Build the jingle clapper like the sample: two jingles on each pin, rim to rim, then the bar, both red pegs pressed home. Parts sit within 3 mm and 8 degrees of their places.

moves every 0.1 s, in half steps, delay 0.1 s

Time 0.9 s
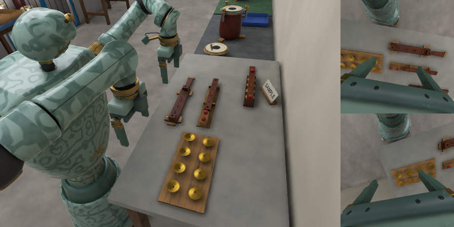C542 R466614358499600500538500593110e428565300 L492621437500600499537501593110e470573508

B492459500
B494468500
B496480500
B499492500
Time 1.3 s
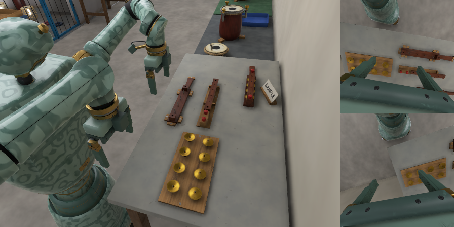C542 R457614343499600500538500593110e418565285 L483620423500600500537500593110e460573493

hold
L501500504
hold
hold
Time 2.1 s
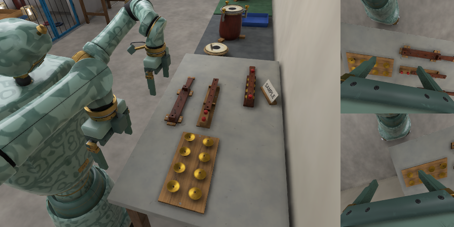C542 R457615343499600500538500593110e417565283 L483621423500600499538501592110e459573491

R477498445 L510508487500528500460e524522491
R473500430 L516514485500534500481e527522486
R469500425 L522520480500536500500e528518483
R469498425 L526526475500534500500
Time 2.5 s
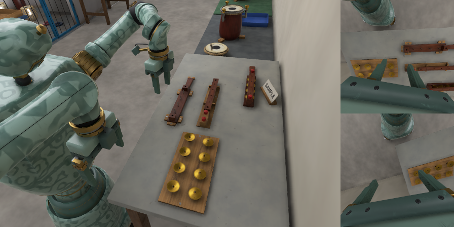C542 R452615330499600501538500593110e410566275 L486623420499600499558501582055e464577489

R470498424 L529530472500534500500
R472500426 L532532472499536498500
R476500440 L530534471499536498500
R482498458 L529536472500536500500
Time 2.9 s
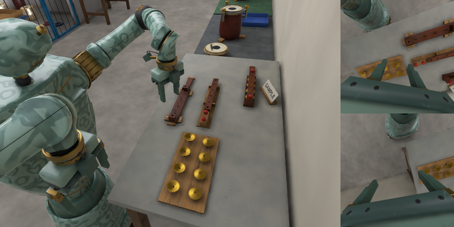C542 R446615315499600501538499593110e397569265 L492630414499600499577501564055e470580484

R490498477 L529538475500536500500
L530540476499536498500
L527540476499534498500
L524542479499534498500
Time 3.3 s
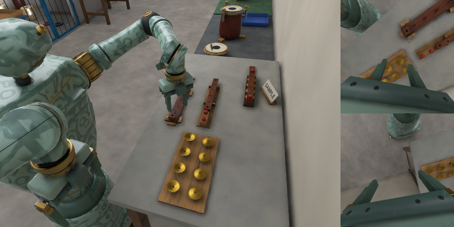C542 R444615310499600501538500593110e392570262 L499639408499600500591501541055e476584478

L521544478499536498500
L521546481500536500500
L519546482500534500500
L516548485499534498500
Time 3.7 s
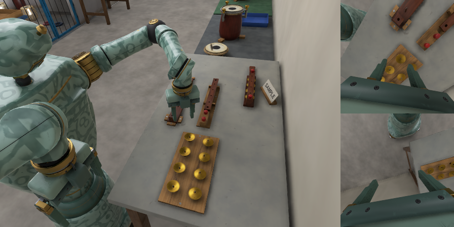C542 R444615311499600501538500593110e392570262 L504648403499600500599501515055e481590473

L513550487499536498500
L510550490499536498500
L508548494500536500500
L505542496500534500500
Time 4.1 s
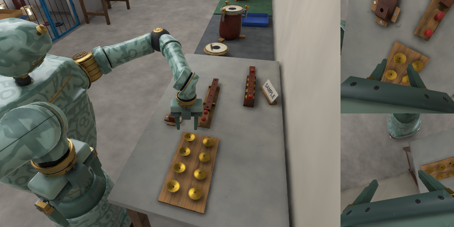C542 R444615311499600501538500593110e392570262 L507660401499600500599501489055e484598470

L500534497499530498500
L499524498499524498500
L498518501
L498512501
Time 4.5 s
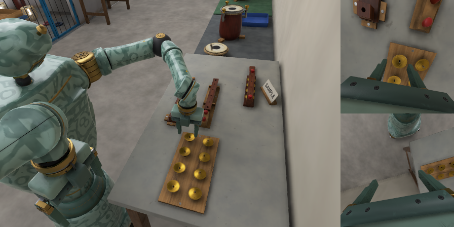C542 R444615311499600501538500593110e392570262 L507666400500600500595500469055e485603469

L498506501502500499500
hold
L500498500
hold
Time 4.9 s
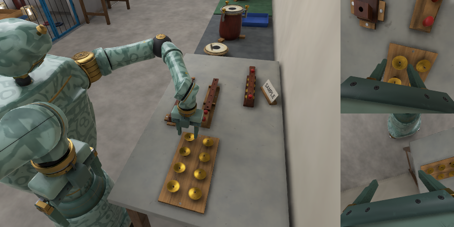C542 R444615311499600501538500593110e392570262 L507668400500600500595500468055e485604469

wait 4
R498498501 L498498501
hold
hold
hold
L502502499
L504504499
L506506501
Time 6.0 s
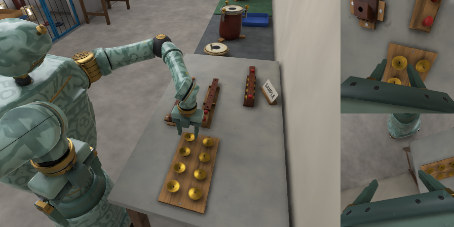C542 R444614311499600501538500593110e392570262 L507668400500600500595500468055e485604468

L506506501
L503508500
L500508500
L498508501
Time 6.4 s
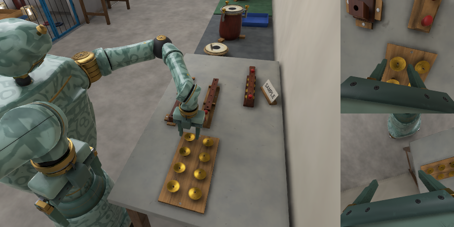C542 R444614311499600501538500593110e392570262 L509670400500600500595500469055e485605468

L498506501
hold
L499500498
L499500498500500500481
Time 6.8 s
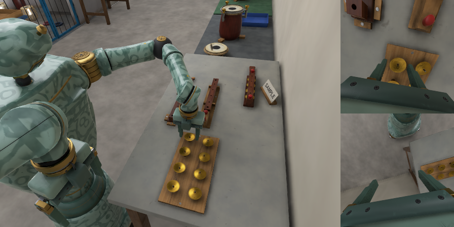C542 R444614311499600501538500593110e392570262 L509671400500600500595500469055e485606468

hold
L498498501
hold
hold
L498498501500500500490
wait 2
L498474501
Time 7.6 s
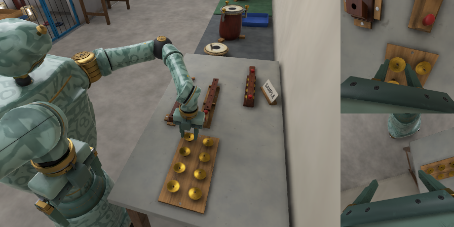C542 R444614311499600501538500593110e392570262 L509671400500600500595500469043e485606468

L498450507
L495452539
L494470576
L494486602
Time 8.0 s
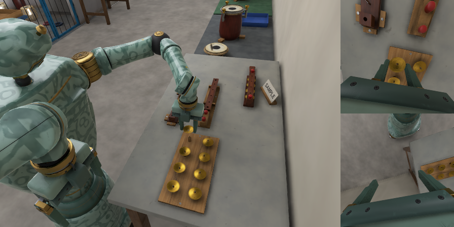C542 R444614310499600501538500593110e392570262 L508663406500600500595500468043e483602471

L493494610
L491498611
L491498611
L493498613
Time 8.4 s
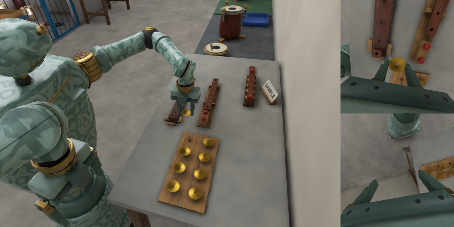C542 R444614311499600501538500593110e392570262 L507662429500600500595500468043e472604490

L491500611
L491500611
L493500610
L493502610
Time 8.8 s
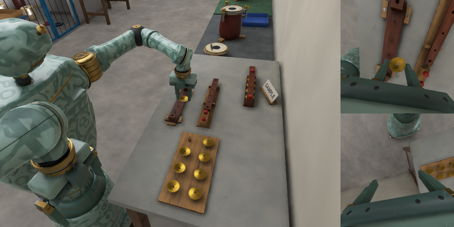C542 R444614311499600501538500593110e392570262 L506662453500600499595500468043e456606503

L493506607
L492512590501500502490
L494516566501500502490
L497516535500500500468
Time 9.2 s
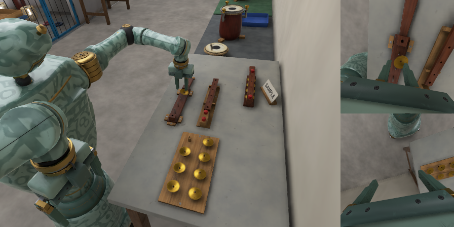C542 R444614311499600501538500593110e392570262 L504664474500600499595500468031e443607511

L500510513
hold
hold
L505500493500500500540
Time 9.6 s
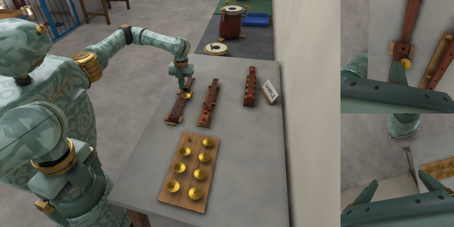C542 R444614311499600501538500593110e392570262 L504666477500600499595500468000e440607511

L514500486500500500540
L524498479502500499536
L527498476
L516504485
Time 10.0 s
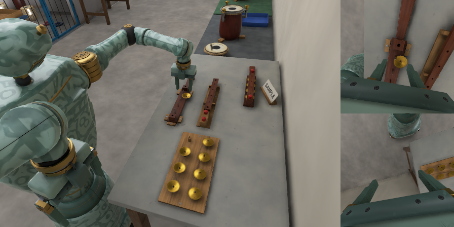C542 R444614311499600501538500593110e392570262 L508666474500600500595500468054e444607510

L506508495
L500506500
hold
hold
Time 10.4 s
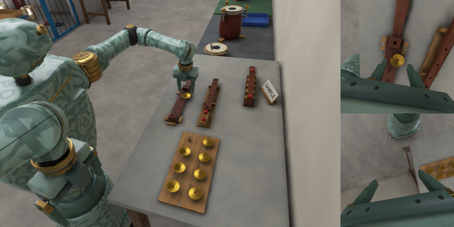C542 R444614311499600501538500593110e392570262 L509667472500600500595500468054e447607509

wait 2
L497504500500498500500
L498508497500496500500
L499514498
L497516500
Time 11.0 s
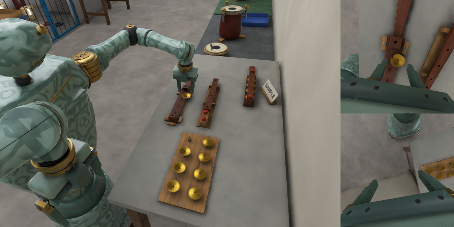C542 R444614311499600501538500593110e392570262 L509668472500600500595500470054e447607509

L498516501
L498516501
L500516500
L500516500
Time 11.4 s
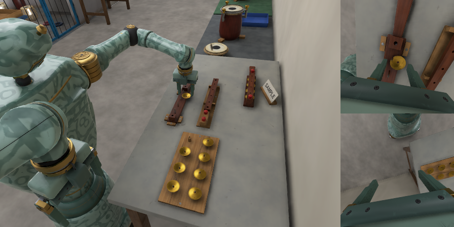C542 R444614311499600501538500593110e392570262 L509672472500600500595500470054e447607509

L500512500
hold
L499502498
L499500498500500500482
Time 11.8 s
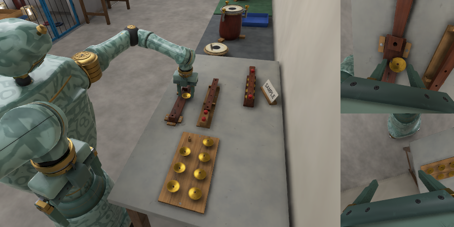C542 R444614311499600501538500593110e392570262 L509674472500600500595500470054e447608508

hold
hold
hold
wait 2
L500490500500500500490
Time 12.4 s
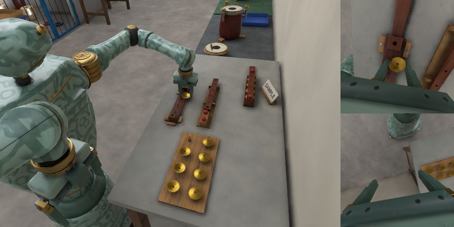C542 R444614311499600501538500593110e392570262 L509675472500600500595500470043e447608508

L500480497
L500468497
L502460499
L500462503
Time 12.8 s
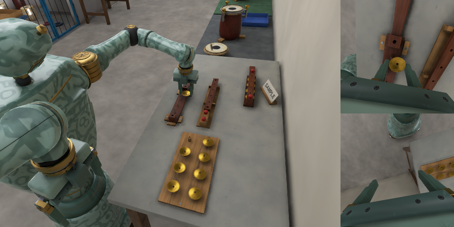C542 R444614311499600501538500593110e392570262 L509670472500600500595500470043e447607508

L495470507
L487482516500502500500
L483490524
L485498522500502500500
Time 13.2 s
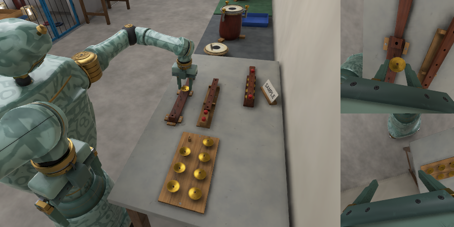C542 R444614311499600501538500593110e392570262 L508664474500600500595500469043e445607509

L488500517
L493500511
hold
hold
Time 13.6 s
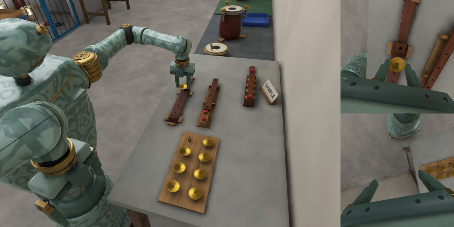C542 R444614311499600501538500593110e392570262 L506664477500600500595500469043e442607511

hold
L499500498
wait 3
L501504502
L501510502
L500514500
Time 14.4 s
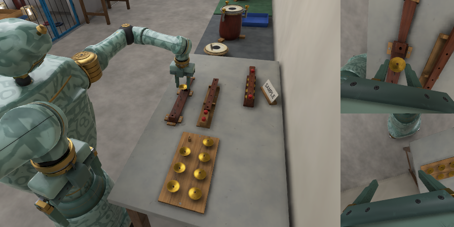C542 R444614311499600501538500593110e392570262 L506665477500600500595500469043e442607511

L500518500
L500522500
L498524501
L498526501
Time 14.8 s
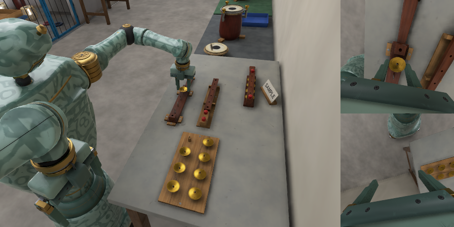C542 R444614311499600501538500593110e392570262 L506669477500600500595500469043e442607511

L497524500
L500516500
L500508500500500500512
hold
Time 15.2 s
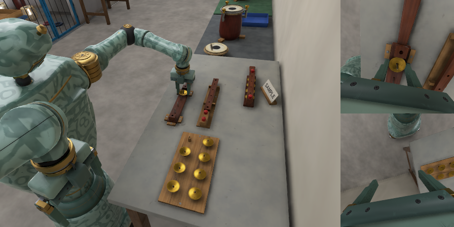C542 R444614311499600501538500593110e392570262 L506674477500600500595500469043e443607510

hold
hold
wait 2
L498478501
L500456497
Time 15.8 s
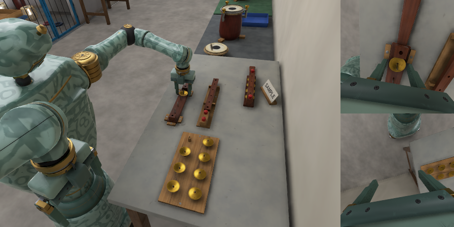C542 R444614311499600501538500593110e392570262 L506674477500600500595500469055e443607510

L504442476
L511442453
L518456427
L523472410
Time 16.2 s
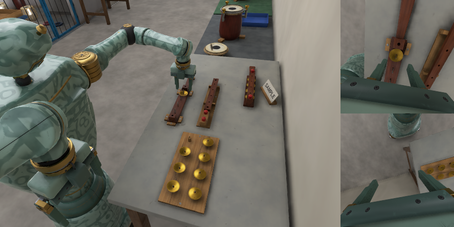C542 R444614311499600500538500593110e392570262 L507664472500600500595500469055e445607510

L524484402
L526492400e571492454
L526498400e570488447
L526498400
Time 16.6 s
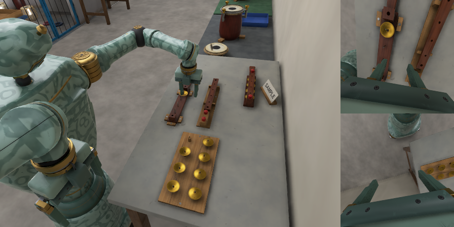C542 R444614311499600500538500593110e392570262 L512660452500600500595501468055e459606501

L523500400
L523500400
L525500399
L524500402
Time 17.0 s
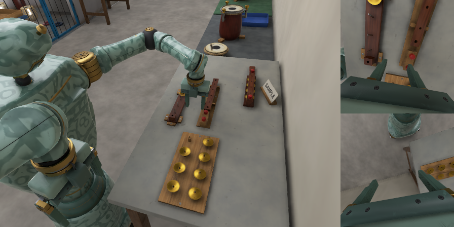C542 R444614311499600500538500593110e392570262 L518660430499600501595501469055e473605487

L524502402
L524508402
L524522405
L521534414
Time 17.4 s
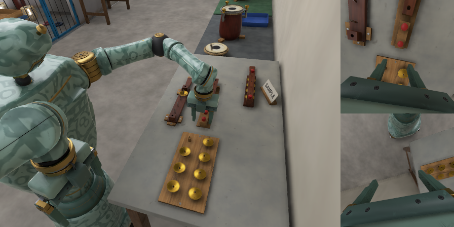C542 R444614311499600500538500593110e392570262 L523660409499600501595501469055e484604469

L516544439
L508546465
L503538488e503514488
L500526500
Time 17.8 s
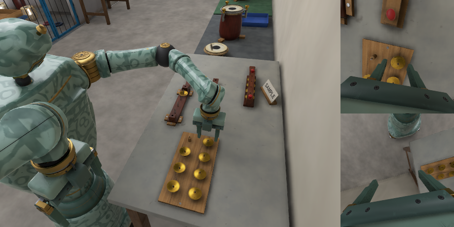C542 R444614311499600500538500593110e392570262 L526669395499600501595501469055e489609456

L500514503
L500508503
hold
hold
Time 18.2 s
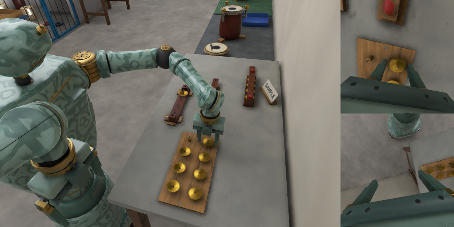C542 R444614311499600501538500593110e392570262 L526673394500600500595501469055e489610456

hold
L500500500500500500481
hold
hold
L497498500
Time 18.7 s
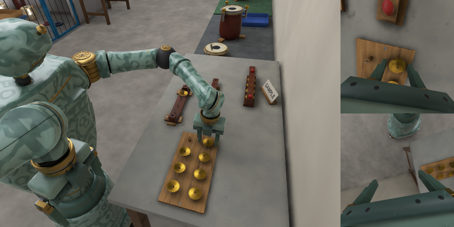C542 R444614311499600501538500593110e392570262 L527674395500600500595501469055e489611456

hold
hold
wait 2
L500470500499500498490
L499444506
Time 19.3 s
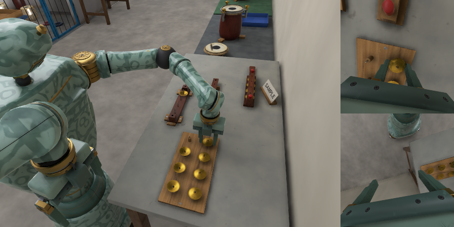C542 R444614311499600501538500593110e392570262 L526674394500600500595501469043e489611456

L490438533
L481448563
L477464587
L473480601
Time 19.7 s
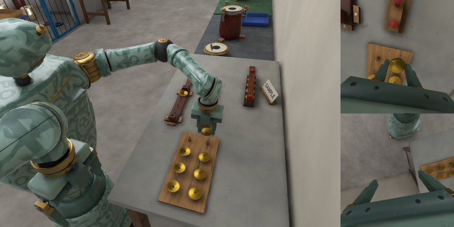C542 R444614311499600501538500593110e392570262 L525662401501600500595499469043e487605463

L472492609
L470496610
L470498610
L470500608
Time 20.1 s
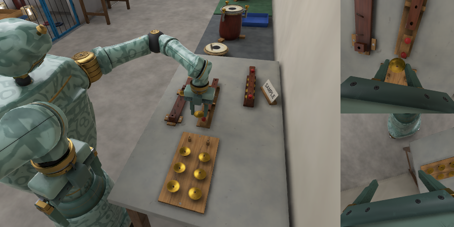C542 R444614311499600501538500593110e392570262 L519659423501600499595499469043e477604483

L470500610
L470500610
L470500610501500502500
L470502608
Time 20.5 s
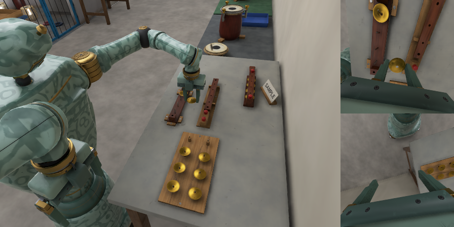C542 R444614311499600501538500593110e392570262 L514659447501600499595499469043e462606499

L472508606
L474514602
L478526581
L485532555
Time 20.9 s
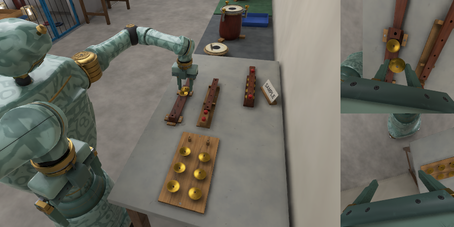C542 R444614311499600501538500593110e392570262 L508661470500600499595500468043e446606509

L492528529
L497516510
hold
hold
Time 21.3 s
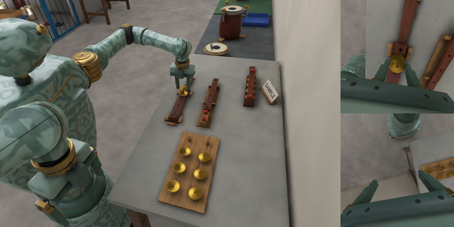C542 R444614311499600501538500593110e392570262 L506667477500600500595500469043e442607511

hold
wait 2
L500504500
L502510499
L502516499
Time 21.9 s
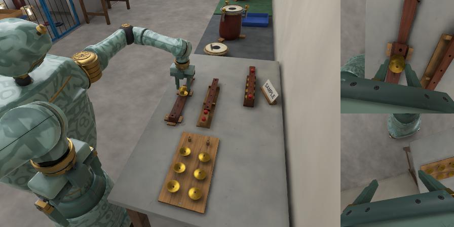C542 R444614311499600501538500593110e392570262 L506668477500600500595500468043e442607511

L500518500
L498520501
L497520500
L500516500
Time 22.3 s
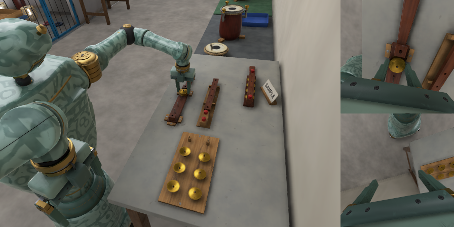C542 R444614311499600501538500593110e392570262 L506672477500600500595500468043e442607511

L500508500500500500512
hold
hold
hold
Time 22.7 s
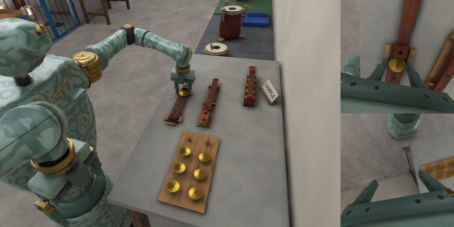C542 R444614311499600501538500593110e392570262 L506674477500600500595500468055e443607510

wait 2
L498482501
L499462496
L499446473
L498440446
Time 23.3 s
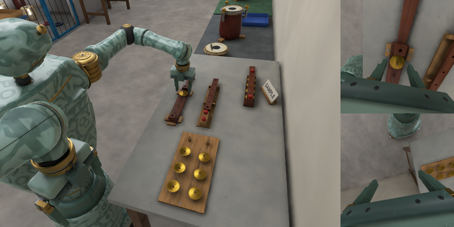C542 R444614311499600501538500593110e392570262 L506669476500600500595500469055e442607511

L498452420
L497470400
L497486390
L496494386e570492460
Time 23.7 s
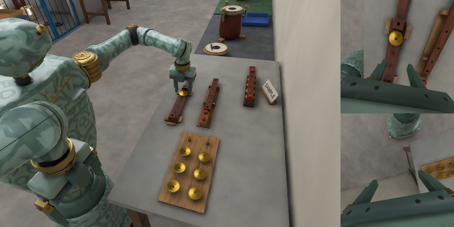C542 R444614311499600500538500593110e392570262 L506660458500600500595500468055e450606507

L496498386e568488454
L497496387e571492444
L493500388e568496438
L496500388e566494432
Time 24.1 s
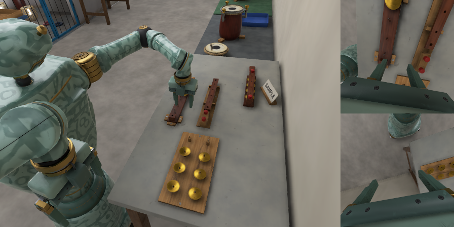C542 R444614311499600500538500593110e392570262 L505659434500600501595500469055e465605497

L497500387e564492423
L496500388
L496502388
L496504388
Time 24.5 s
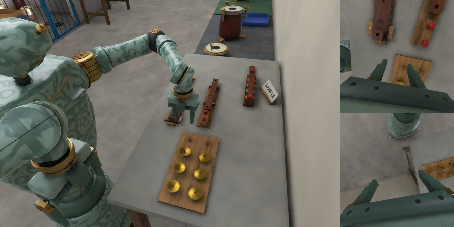C542 R444614311499600500538500593110e392569262 L504660409500600501595501469055e479603480

L496512388
L496522396
L498534423
L499542450
